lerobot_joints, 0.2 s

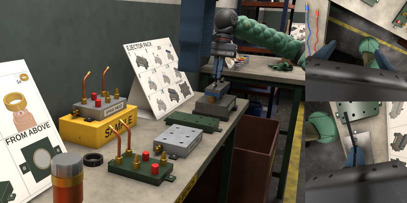R joints 113 81 -90 127 -66 93 -30, 541 -385 164, 5 24 -97, 98 -18 0, 5. L joints 148 73 -109 115 -59 116 -133, 514 451 352, 0 0 -100, 0 -100 0, 110. Torso joints 506. Camera 465 835 403, 24 -93 -28, -96 -27 4
{"right_j1.pos": 113.4, "right_j2.pos": 80.8, "right_j3.pos": -90.5, "right_j4.pos": 127.3, "right_j5.pos": -66.1, "right_j6.pos": 93.0, "right_j7.pos": -30.0, "right_grip.pos": 5, "left_j1.pos": 147.7, "left_j2.pos": 73.4, "left_j3.pos": -108.9, "left_j4.pos": 115.3, "left_j5.pos": -58.6, "left_j6.pos": 115.6, "left_j7.pos": -133.5, "left_grip.pos": 100, "t1.pos": 506.3}

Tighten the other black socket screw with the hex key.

{"right_j1.pos": 113.0, "right_j2.pos": 80.5, "right_j3.pos": -90.6, "right_j4.pos": 127.5, "right_j5.pos": -66.4, "right_j6.pos": 92.4, "right_j7.pos": -29.6, "right_grip.pos": 0, "left_j1.pos": 147.7, "left_j2.pos": 73.4, "left_j3.pos": -108.9, "left_j4.pos": 115.4, "left_j5.pos": -58.6, "left_j6.pos": 115.6, "left_j7.pos": -133.5, "left_grip.pos": 100, "t1.pos": 506.3}
